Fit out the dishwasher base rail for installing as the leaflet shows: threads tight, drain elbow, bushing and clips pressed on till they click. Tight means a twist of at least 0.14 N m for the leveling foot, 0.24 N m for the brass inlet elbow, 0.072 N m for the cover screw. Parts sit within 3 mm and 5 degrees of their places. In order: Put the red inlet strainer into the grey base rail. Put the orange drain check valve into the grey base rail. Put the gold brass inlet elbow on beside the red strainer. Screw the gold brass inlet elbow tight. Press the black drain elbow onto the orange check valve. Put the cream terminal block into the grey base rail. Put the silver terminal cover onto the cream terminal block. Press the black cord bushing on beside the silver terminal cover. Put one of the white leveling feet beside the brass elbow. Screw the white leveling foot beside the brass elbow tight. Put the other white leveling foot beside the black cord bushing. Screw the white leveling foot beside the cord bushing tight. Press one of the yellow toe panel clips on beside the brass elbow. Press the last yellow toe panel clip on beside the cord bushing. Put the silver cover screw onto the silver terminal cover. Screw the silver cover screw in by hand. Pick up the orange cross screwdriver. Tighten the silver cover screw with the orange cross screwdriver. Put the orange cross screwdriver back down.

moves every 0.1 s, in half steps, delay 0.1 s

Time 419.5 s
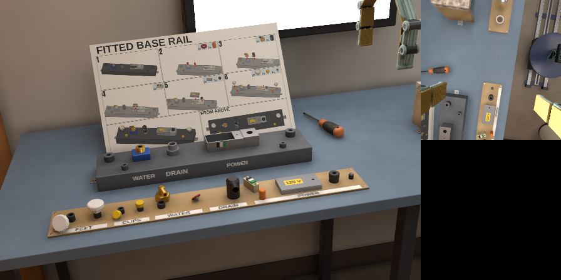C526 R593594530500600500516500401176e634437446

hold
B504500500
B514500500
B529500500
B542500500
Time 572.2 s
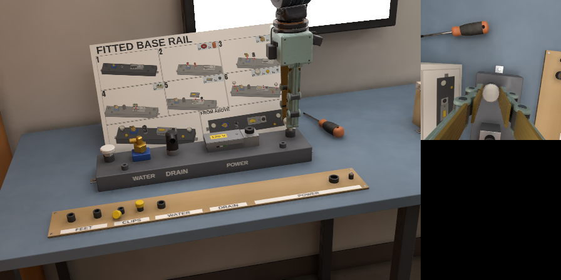C526 R546645568500600500506500400036e578478489

R502500498500582500500
R503500497500582500500
R503500497500582500500
R501500496498582500500
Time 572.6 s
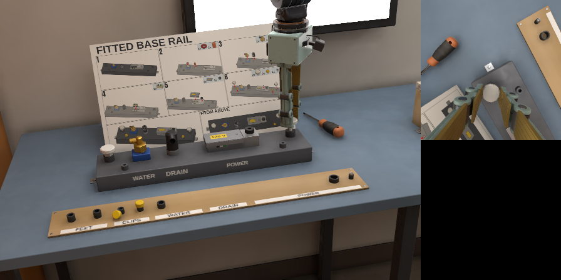C526 R546645569500600500447500415036e578478489

R501500496498582500500
R501500496498582500500
R501500496500582500500
R501500496500584500500
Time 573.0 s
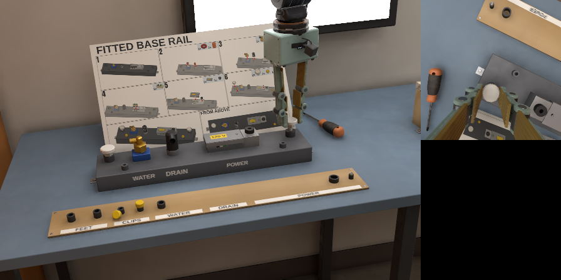C526 R546645569500600500408500462036e578479489

R501500496498584502500
R501500496498582502500
R499500496498582502500
R499500496500582500500
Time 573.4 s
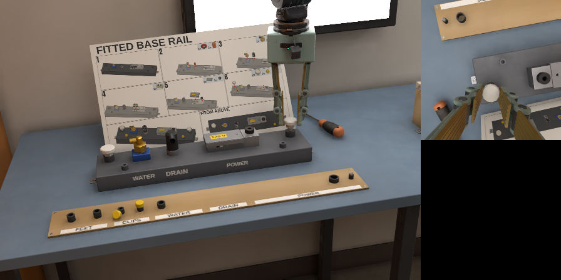C526 R546645569500600500403500523036e578479489

R499500496500582502500
R499500496500582502500
R499500496500582502500
R497500495500582502500
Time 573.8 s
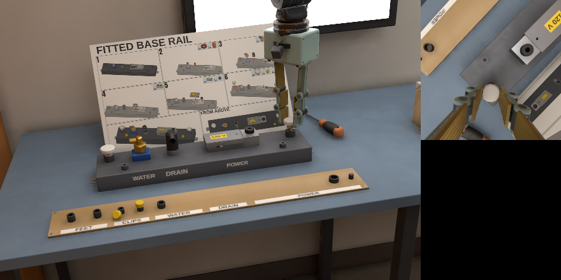C526 R546645569500600501434500575036e578479489

R497500497500582502500
R497500497500582502500
R497500497500582502500
R497500497500582502500
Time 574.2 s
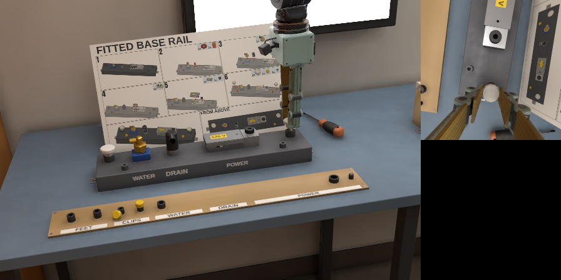C526 R547646568501600500489500599036e577479490

R497500497500582502500
R496500499500582502500
R496500499500582502500
R498500500502582502500
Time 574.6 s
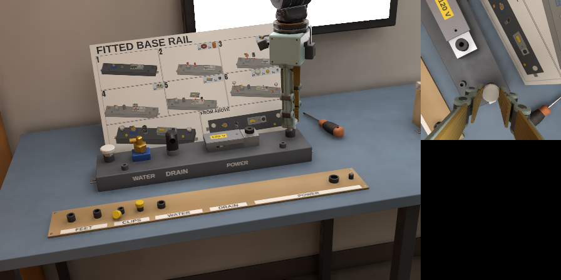C526 R547646568501600500548500588036e577479490

R498500500502564502510
R498500500500532500508
hold
hold
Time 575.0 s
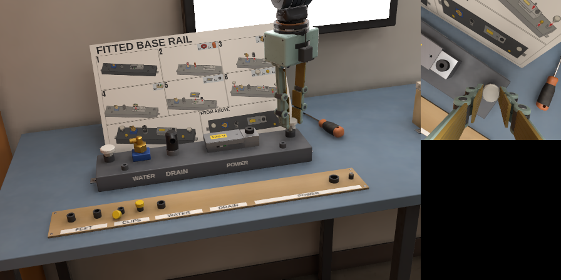C526 R546646568500600500582500558037e577479489

R500500500
hold
R500500500500482502500
R500500500500450500500
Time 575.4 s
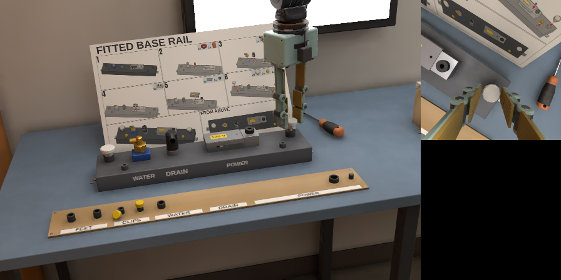C526 R546646568500600500581500558044e577479489

R500500500500426500500
R498500500500418500500
R500500500500418500500
R500500500500420500500
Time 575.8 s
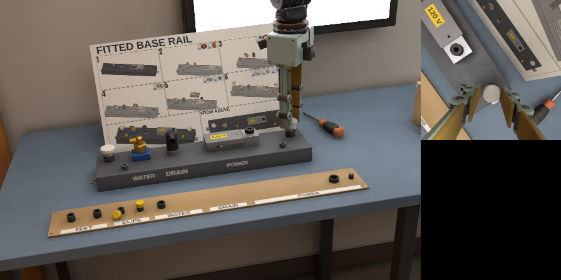C526 R546646568500600500546500589044e577479489

R500500500500420500500
R500500500500420500500
R500500500500420500500
R500500500500420500500
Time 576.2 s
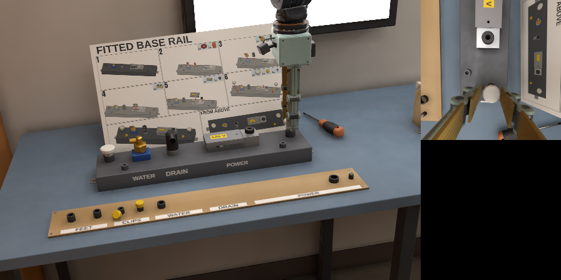C526 R546646568500600500488500599044e577479489

R500500500500418500500
R500500500500420500500
R500500500500420500500
R500500500500420500500
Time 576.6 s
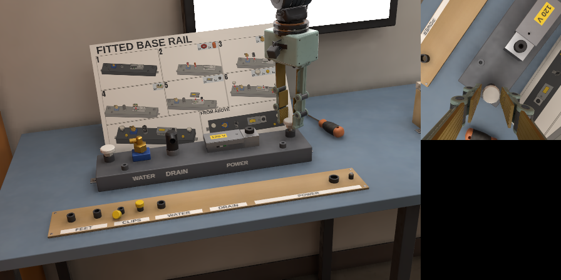C526 R546646568500600500434500575044e577479489

R500500500500420500500
R500500500500420500500
R500500500500420500500
R500500500500418500500
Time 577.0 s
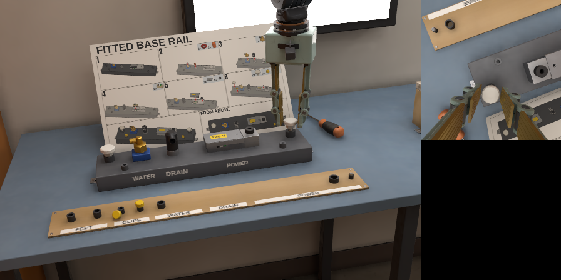C526 R546646568500600500403500524044e578479489

R500500500500418500500
R500500500500420500500
R500500500500420500500
R500500500500420500500
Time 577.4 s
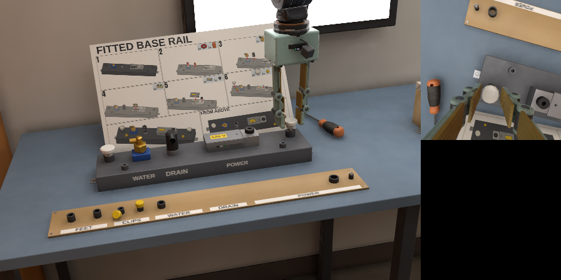C526 R546646568499600500407499464044e578479490

R500500500500420500500
R500500500500420500500
R500500502500418500500
R500500502500420500500
